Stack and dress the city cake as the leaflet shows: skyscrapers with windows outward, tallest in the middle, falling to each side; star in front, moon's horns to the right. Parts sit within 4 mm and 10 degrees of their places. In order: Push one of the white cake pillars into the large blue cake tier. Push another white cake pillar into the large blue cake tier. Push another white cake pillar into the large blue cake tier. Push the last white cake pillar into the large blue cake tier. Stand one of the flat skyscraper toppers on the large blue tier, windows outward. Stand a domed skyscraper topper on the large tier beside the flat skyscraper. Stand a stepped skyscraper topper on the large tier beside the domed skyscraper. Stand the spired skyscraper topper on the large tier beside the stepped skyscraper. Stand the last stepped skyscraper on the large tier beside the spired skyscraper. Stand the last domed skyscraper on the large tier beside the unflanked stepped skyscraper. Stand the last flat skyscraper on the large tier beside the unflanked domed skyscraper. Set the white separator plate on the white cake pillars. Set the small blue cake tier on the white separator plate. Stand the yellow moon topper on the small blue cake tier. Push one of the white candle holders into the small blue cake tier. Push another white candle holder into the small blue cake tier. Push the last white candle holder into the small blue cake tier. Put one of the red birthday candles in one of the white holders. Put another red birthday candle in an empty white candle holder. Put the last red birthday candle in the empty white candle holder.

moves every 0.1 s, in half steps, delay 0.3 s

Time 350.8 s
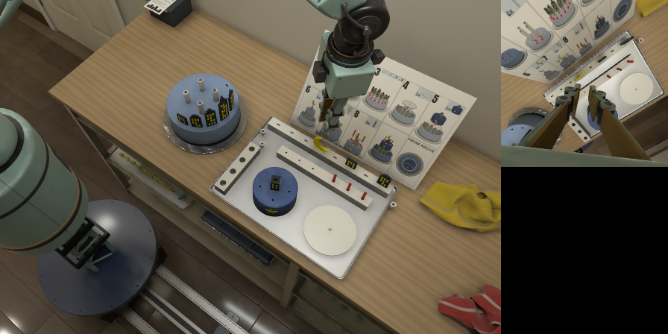C561 R548702396497600501509501400021e457541388

R600542442498552494500
R594548444498550494500
R586550451498546494500
R568550459498536494500
R549546472498524494500
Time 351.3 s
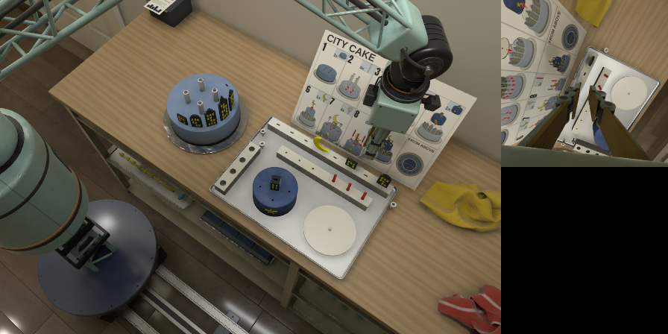C561 R574711380497600501462500407021e474562379

R527536485498514494500
R514526493
hold
hold
R500502500
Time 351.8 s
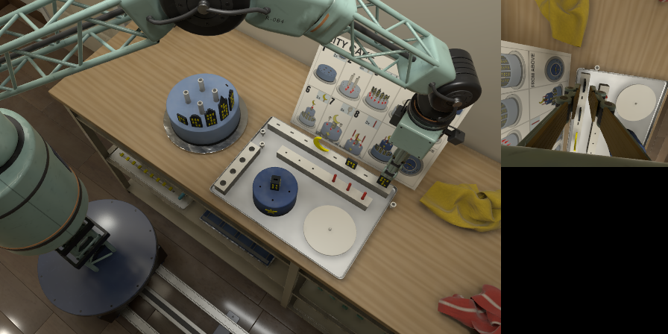C561 R587722373498600501441499420021e484581374

hold
hold
hold
R500522500500502500500
R498544500
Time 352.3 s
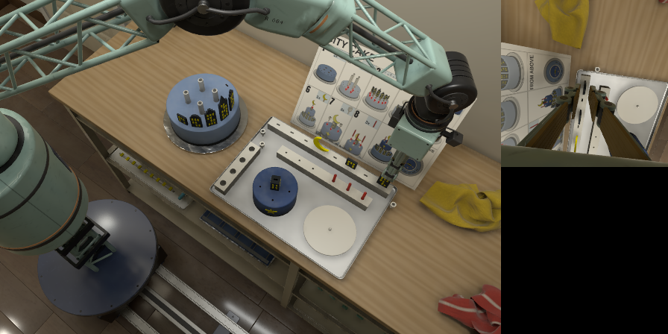C561 R588723372500600500441500420021e484581374

R500562500
R500560500
R500546500
R500530500
R500510500
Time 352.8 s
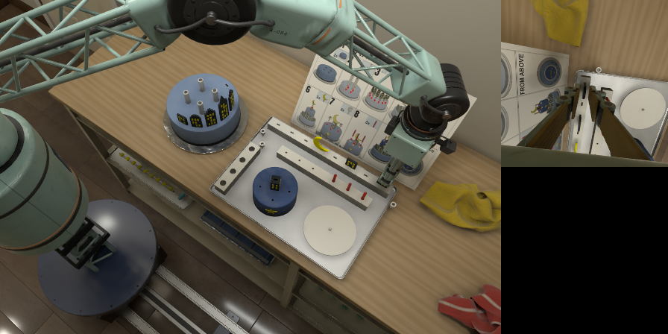C561 R587732372499600500440500420021e486586374

hold
R500500500
R500498500500500500486
hold
hold
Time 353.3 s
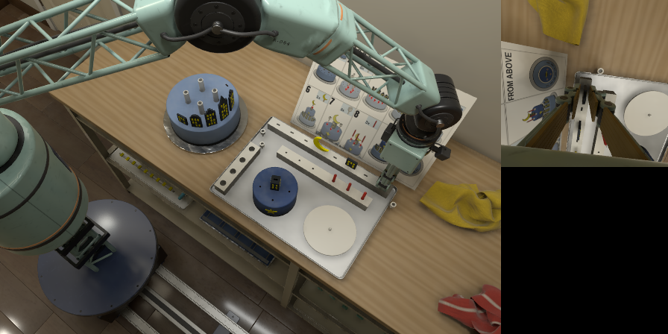C561 R587738372500600500440500420021e488590374

hold
hold
hold
R500478500
R500454500
R496424502500496498500
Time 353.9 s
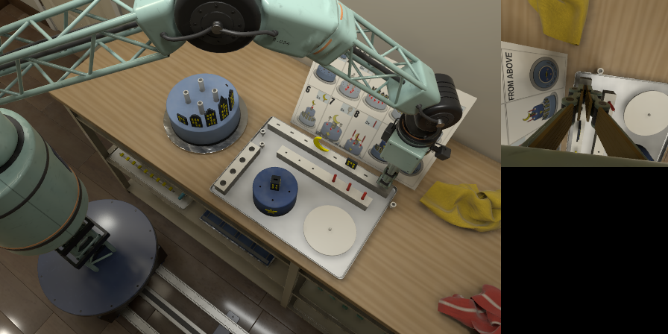C561 R587738372500600500440500420004e488590374

R488414508500492500500
R463410525500478502500
R438416544500460502500
R420430557500450502500
R414442561500444502500
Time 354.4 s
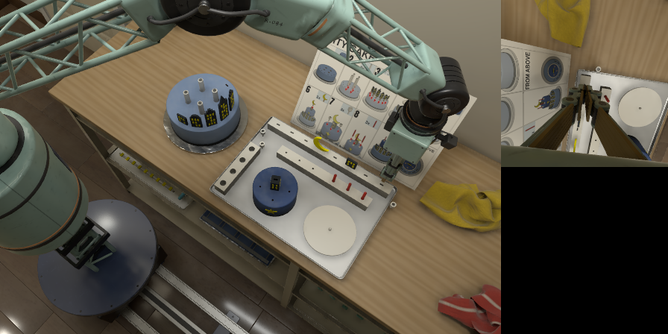C561 R586724373501600500442501418004e484580374

R411456563500442504500
R407462564500440506500
R405468564500440506500
R405472564500440506500
R407474564500440506500
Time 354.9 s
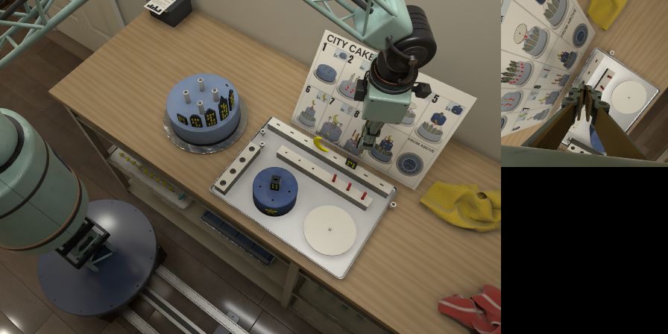C561 R567707387503600500483501401004e468554382

R405478566500440506500
R405484564500440506500
R405486566500438506500
R405488566500438506500
R403492566500440506500
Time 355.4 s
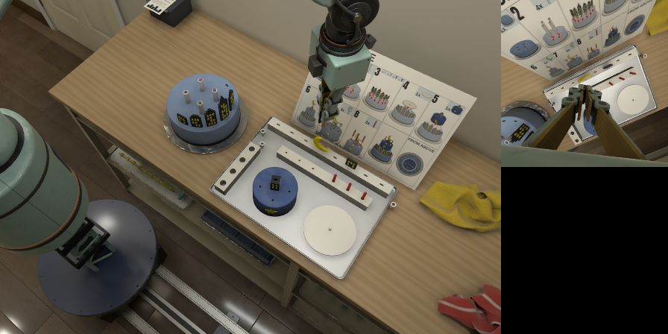C561 R542699404502600500537499407004e453536392

R403494566500440504500
R405498566502438504500
R403502566502438506500
R405508564500438506500
R405516564500440504500
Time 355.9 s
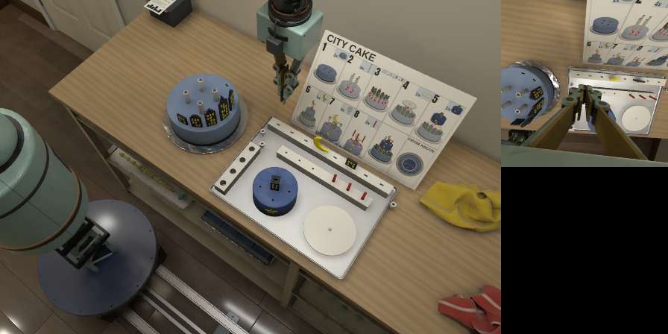C561 R517696421502600499581498441004e438524402

R407522564502440504500
R414536561502444504500
R426550555502452504500
R449560536502466504500
R471560519502482504500
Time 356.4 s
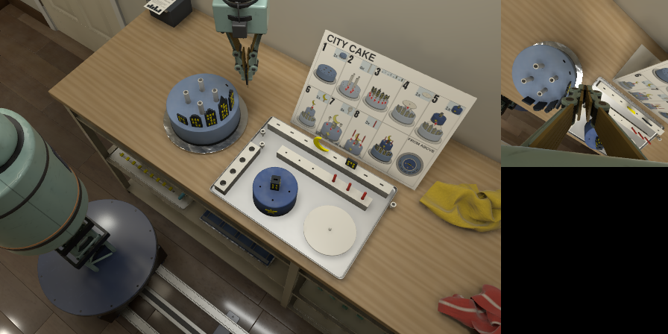C561 R492699438502600499600498494004e427518413

R490548506
R496530502
R500512500
hold
hold
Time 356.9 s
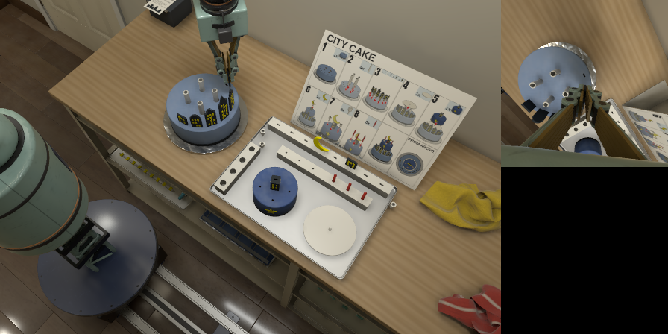C561 R480713446500600499598500520004e430524423

hold
R502502498
R504504494500498500500
R506506492
R506506492
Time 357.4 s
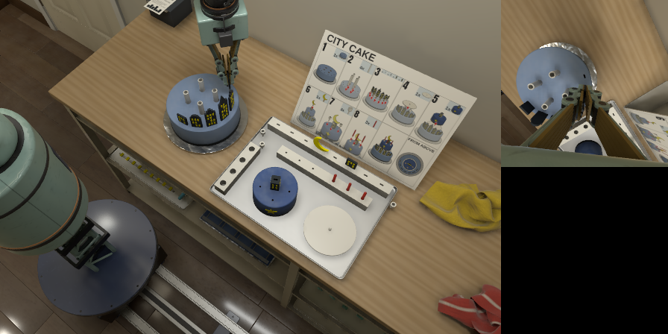C561 R480714446500600500598500520004e431525423

R506506492
R506504492
R504506494
R502510498
R500512500
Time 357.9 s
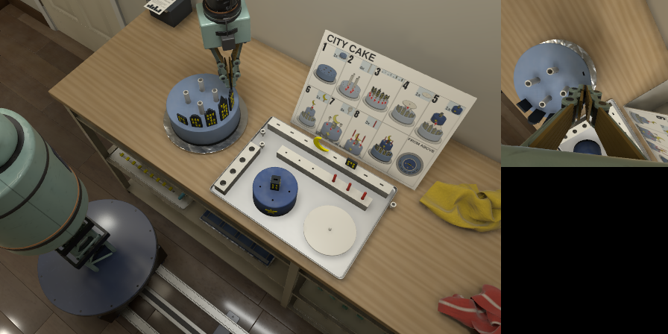C561 R481715445500600500598500521004e433526422

R500512502
R500510500
R500512500
R500512500
R500512500
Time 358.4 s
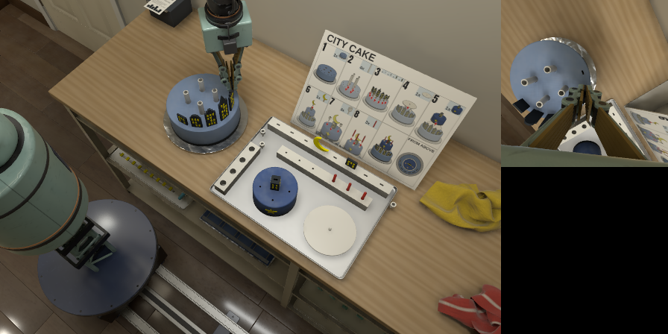C561 R482718444500600500598500521004e435528422

R500512500
R500512500
R500510500
R500508500
hold
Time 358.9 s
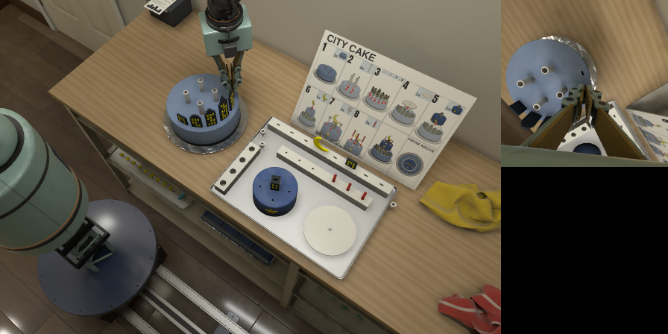C561 R482721444500600499598500521004e437530423

hold
hold
R500500500500500500510
hold
hold
hold
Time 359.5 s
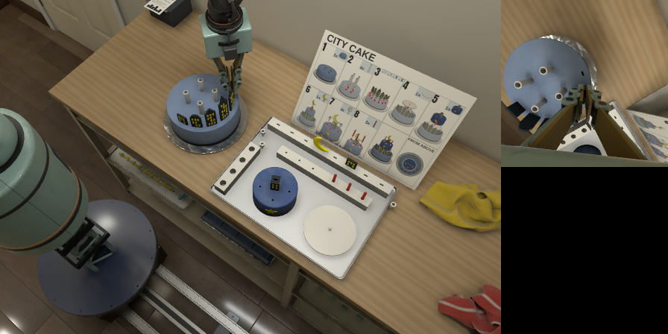C561 R482723444500600500598500521004e438531424

hold
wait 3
R500480500
R500456500
R502426498
R508410496500506500500
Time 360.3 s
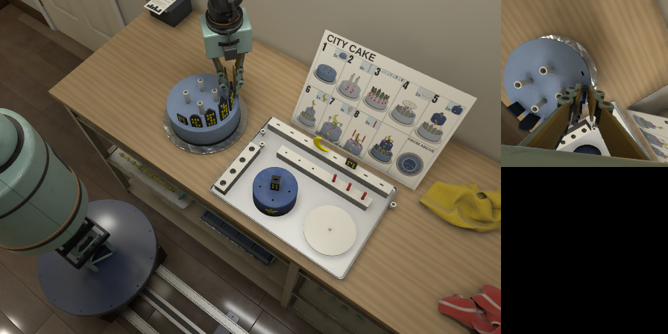C561 R482722444500600500598500521016e437530424

R525408483500522502500
R545420468500538502500
R570448455500554502500
R578470447500562502500
R582490445500566502500
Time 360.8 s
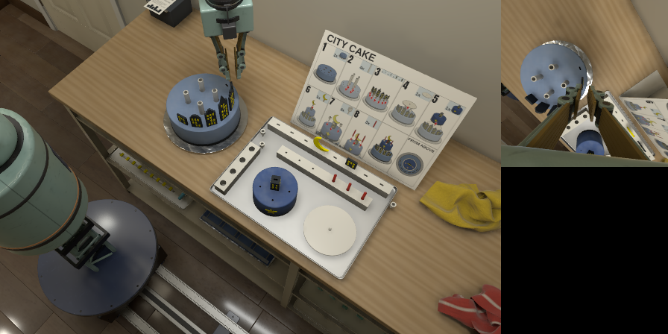C561 R485702442501600500599499511016e427519417

R584504443498568500505
R584514445498568498500
R582518445498566498500
R580522443498566498500
R582528445498566498500
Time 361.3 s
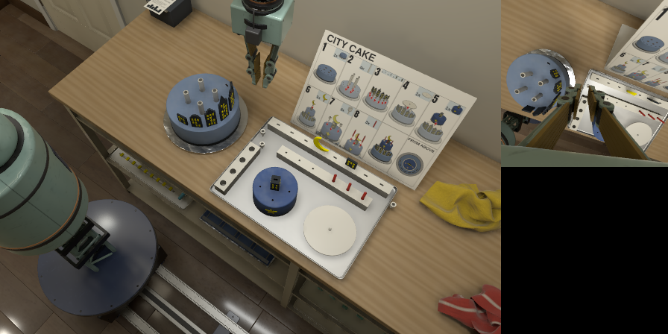C561 R506697428499600501589501454021e433521407

R582532445498566498500
R582534445498566496500
R582536445496564496500
R580538447498564496500
R580544447498564496500
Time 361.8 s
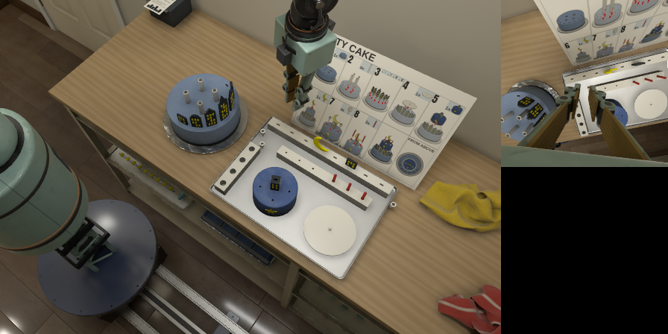C561 R528703414498600501547502412021e448532399

R578544445498564496500
R580548447498564496500
R578550449498562496500
R574552451498558494500
R566550457498552494500
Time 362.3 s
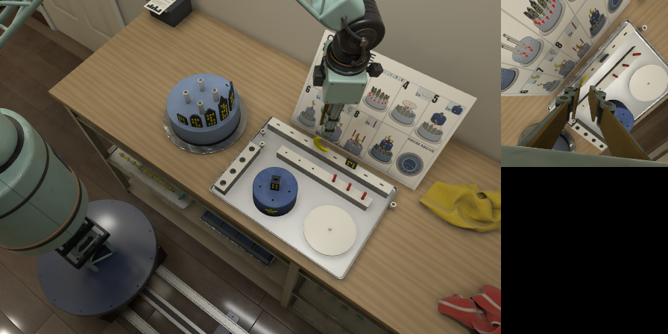C561 R549713400498600501489501401021e462547391

R553544464498542494500
R539538473498530496500
R523528485498518496500
R512520492498510496500
R504510498
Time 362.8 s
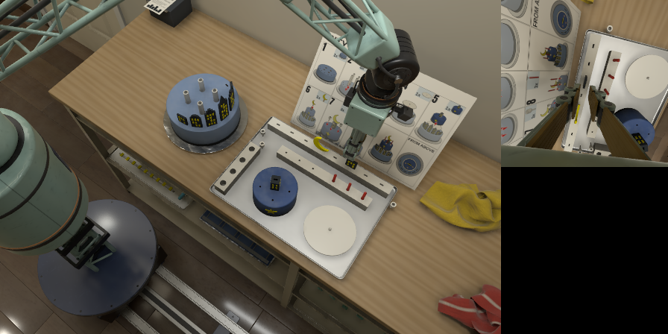C561 R565725389498600501446500416021e475564384

hold
hold
hold
R500516500
R500530500
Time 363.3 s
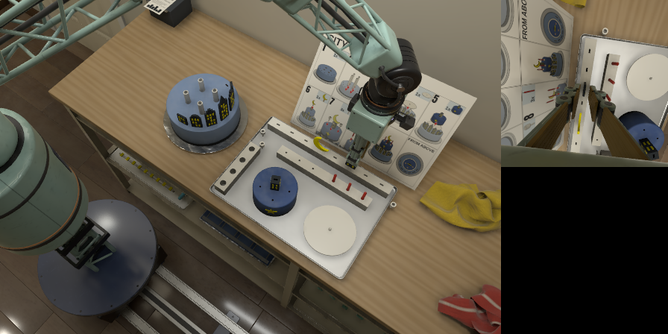C561 R568729387499600500440500420021e478568383

R500538500
R500534500
R500524500
R500518500
hold
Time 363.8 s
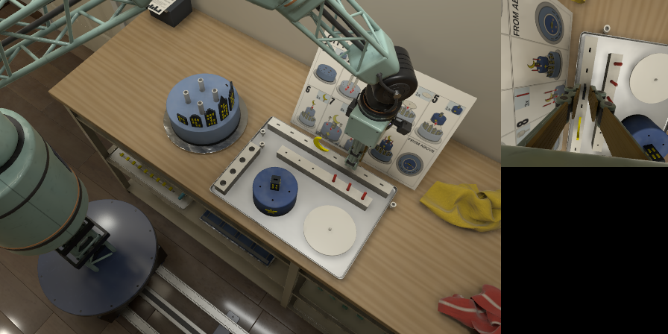C561 R567735387499600500440500420021e480572383

R500502500
hold
R500500500500500500486
hold
hold
hold
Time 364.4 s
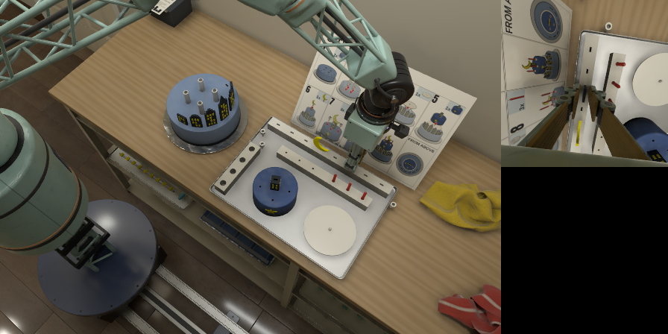C561 R568738387500600500440500420021e480574383

hold
hold
R500480500
R500456500
R498428500
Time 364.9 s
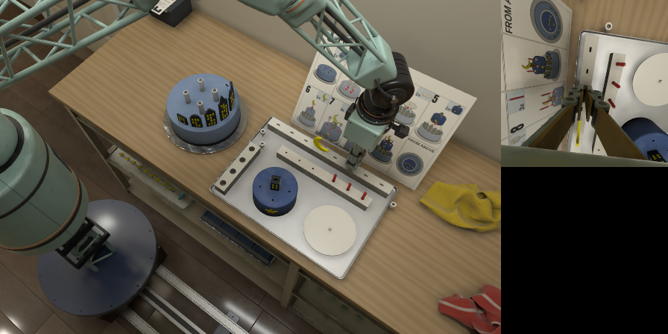C561 R568738387500600500440500420004e480574383

R492416506500494500500
R473410519500476500500
R453412534500458502500
R438424546500446502500
R432436551500440502500
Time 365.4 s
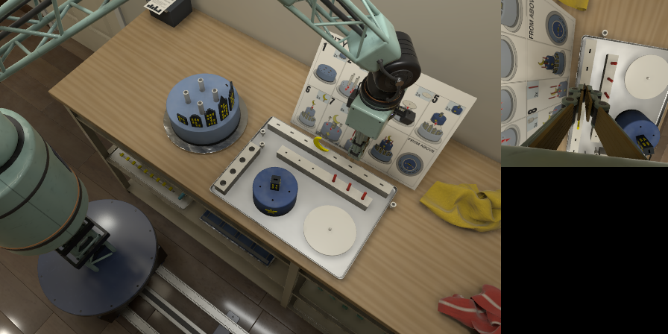C561 R566722388501600500443501418004e475565383

R426448553498436504500
R426454555498434504500
R426460555500432504500
R424462555500432504500
R422466555500432506500
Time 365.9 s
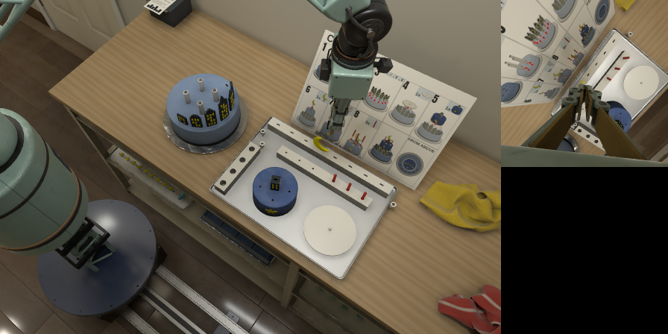C561 R547703402502600500498500400004e457541391

R422472559500432506500
R424476557500432506500
R424478557500430504500
R422482557502430504500
R420484557502430504500
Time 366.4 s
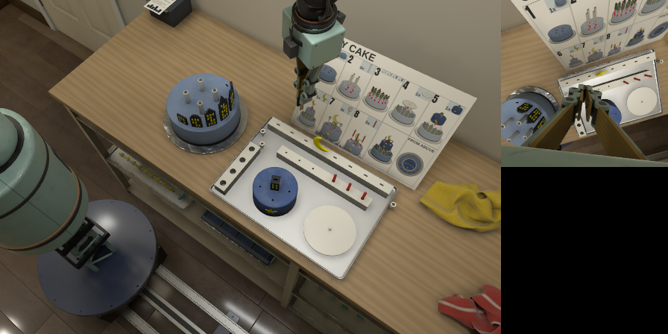C561 R529695415502600499552499415004e446530398

R422488557500430504500
R420492557500430504500
R422496557500432504500
R422502557500432506500
R422508559500430504500
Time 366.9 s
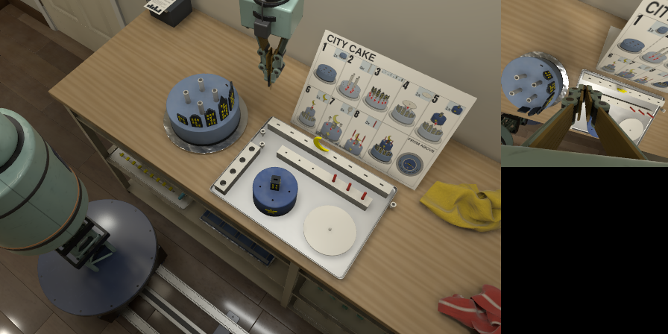C561 R508691430502600499593498463004e432520406

R422514557502430504500
R422526555502432504500
R428540555502434504500
R436558548502444504500
R448572538502454502500
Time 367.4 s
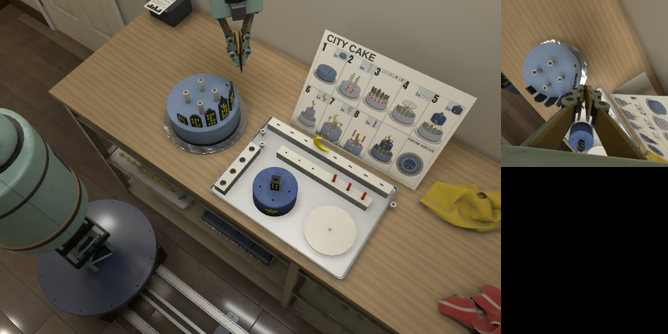C561 R487693445501600499597499526004e421515415

R469574523502472502500
R484564511502488502500
R496546502
R500528500
R500512500
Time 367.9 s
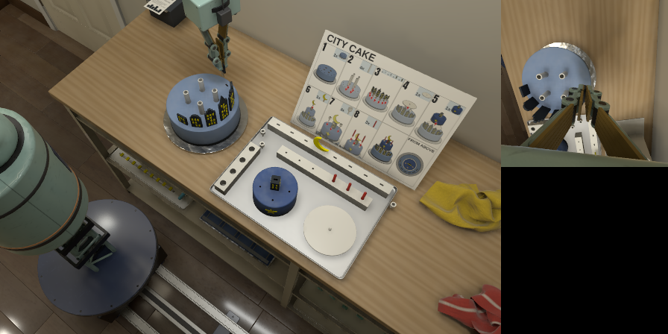C561 R474709455501600498578500562004e423520427

hold
hold
hold
R502500498
R506502498
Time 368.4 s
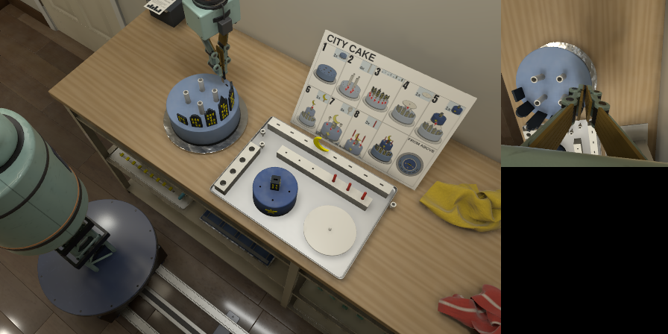C561 R474714455500600500578500563004e428524429

R510504496
R510506496
R510506496
R510506496
R506508496
R502510498
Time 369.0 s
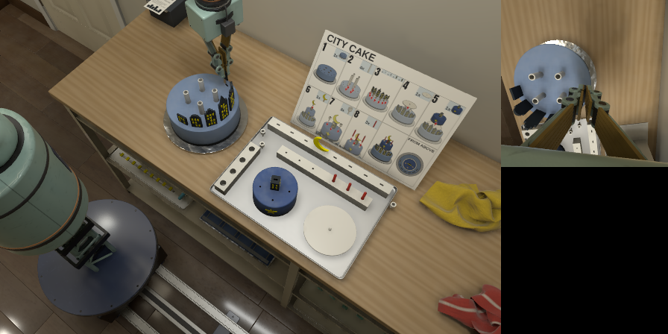C561 R476715454500600500578500563004e429526428

R500512500
R500512502
R500498500
hold
hold
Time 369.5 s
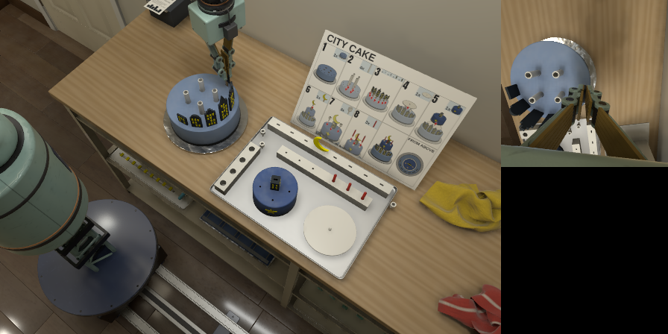C561 R477718454500600500578500563004e431527429

hold
hold
hold
R500502500
R500506500
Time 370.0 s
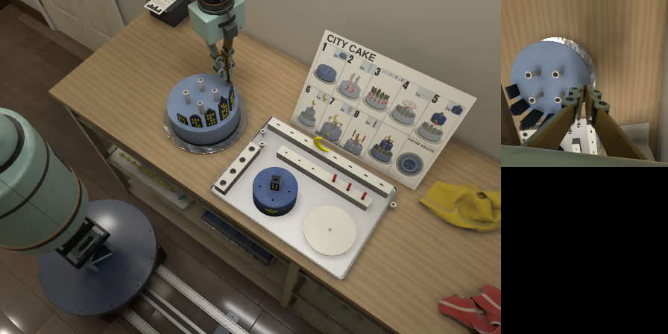C561 R477717454500600500578500563004e431527429

R500510500
R500512500
R500512500
R500512500
R500512500
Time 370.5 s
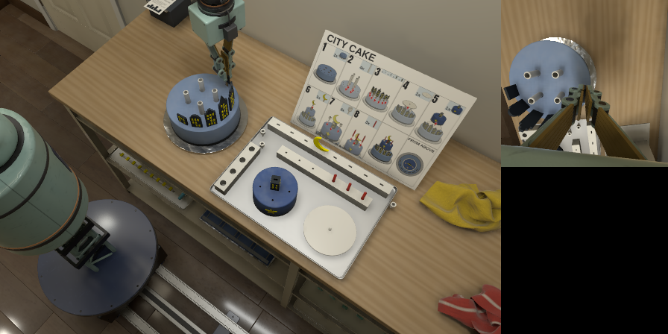C561 R477719454500600500578500563004e431527429

R498512500
R500510500
R500512500
R500508500
hold
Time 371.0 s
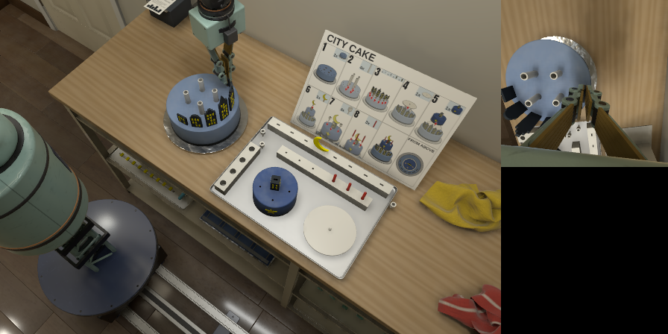C561 R477722454500600500578500563004e433530430

hold
R500498500500500500510
hold
hold
hold
hold
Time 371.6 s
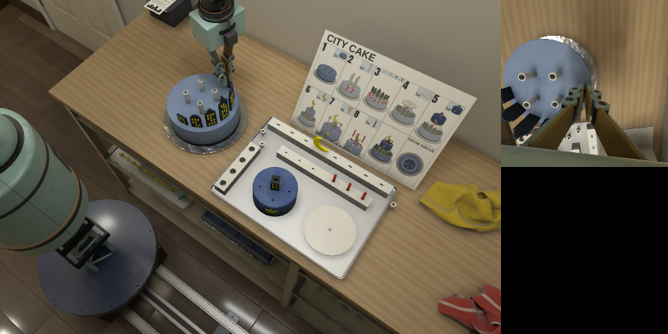C561 R477723454500600500578500563004e434531431

hold
R502478500
R502452498
R507422486
R517408471500498500500
R536408441500496502500
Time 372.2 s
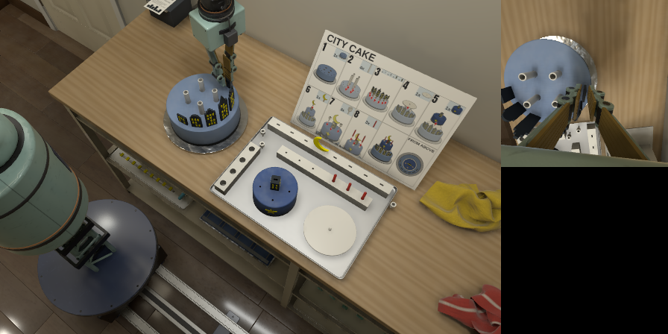C561 R477720454500600500578500563016e431527429

R555422412500494502500
R570452393498494502500
R575476383498492502500
R575498379498492502500
R577512377498492500540
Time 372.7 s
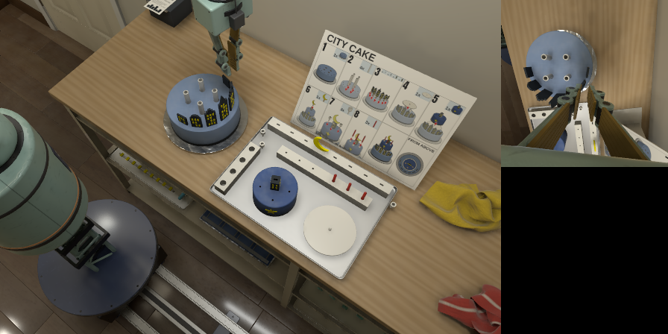C561 R484700442501600500576499565016e424517415

R577524377496494498540
R575532379496494498540
R575538381496494498540
R573542383496492498540
R573548385496492496540
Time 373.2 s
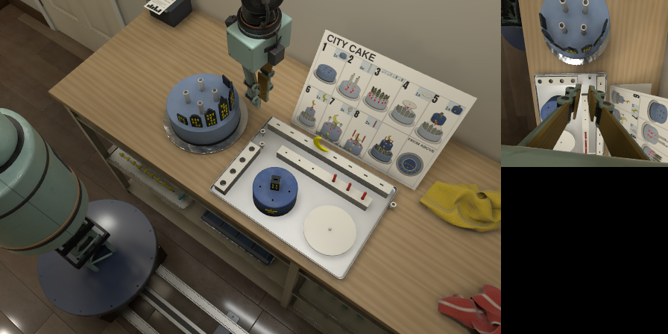C561 R504698411499600502571500570023e434520396

R573554385496494496540
R571558385496494496540
R568562387496494496540
R568566389496494496540
R566572392496494496540
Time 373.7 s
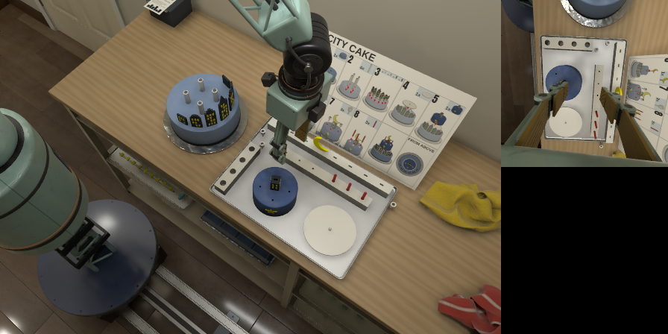C561 R523709381498600502567500575083e451533378

R562576400496494496534
R556576410496494494500
R543570430496496494500
R530560451
R517544473
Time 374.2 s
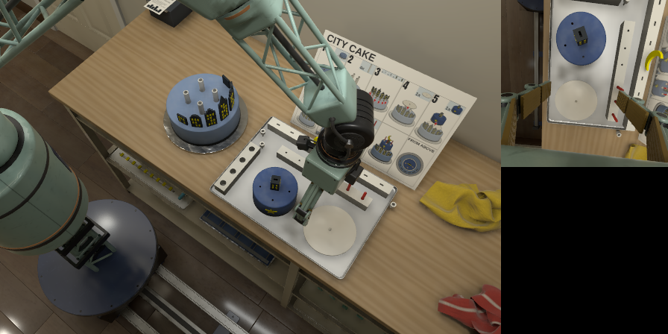C561 R541726353497600502562500579155e466552361

R506530488496498496500
R500516498
R500506500
hold
hold
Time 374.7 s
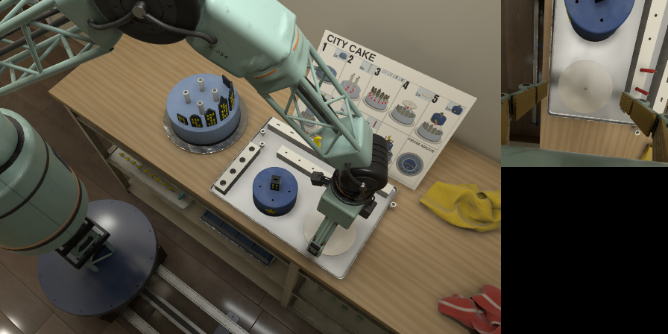C561 R548740341499600501560500580160e474565353

R500524502
R502542504
R502546504
R500528504
R500514502
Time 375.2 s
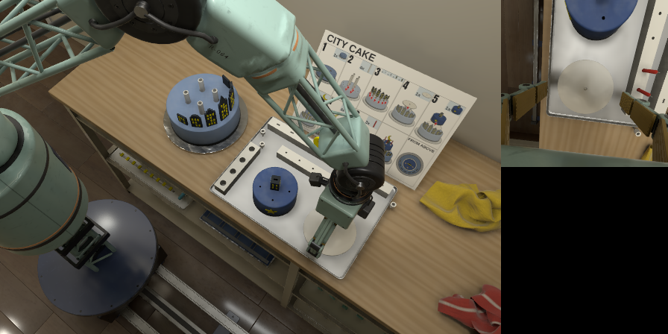C561 R548742341500600500560500580160e474566354

hold
hold
R498498498500500498478
hold
R500500500
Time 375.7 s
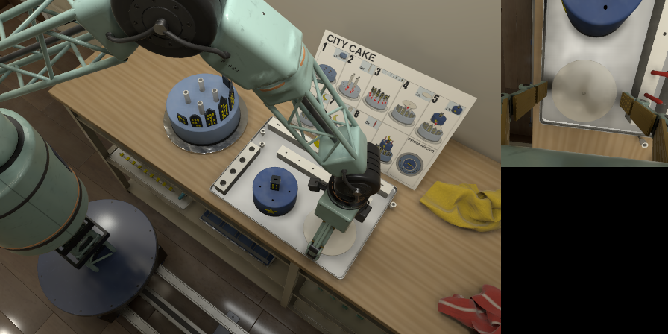C561 R548749342499600500560500580160e477571354

hold
hold
R500500500
hold
hold
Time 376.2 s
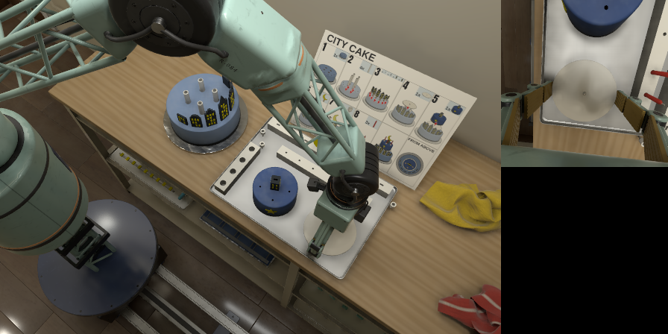C561 R548749342500600500560500580141e477570354

R500478500
R498454502
R487424514494500502500
R475412529486498503500
R458404550476498505500
R444406562470498505500
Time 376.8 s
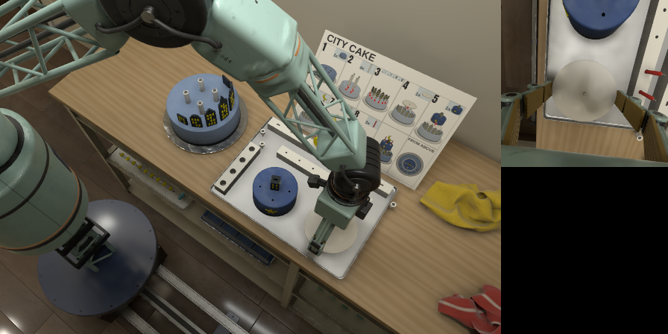C561 R547742342501600500560500580141e475567354

R435416574464496507500
R433426577462498509500
R431434581460500508500
R429438581460500506500
R427442583458500506500
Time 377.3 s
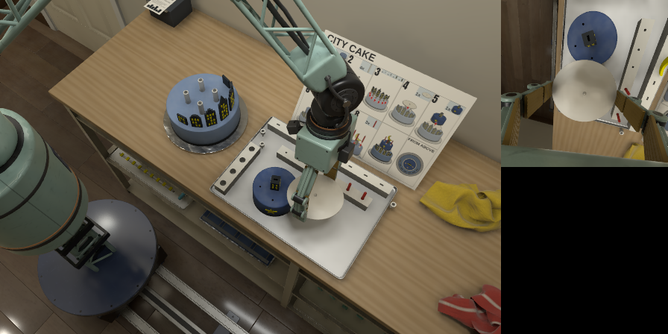C561 R534719357499597477558519579141e462546374

R427450583458502506500
R427456585458506506500
R423458587458506504500
R425466585458508504500
R431474579460508502500
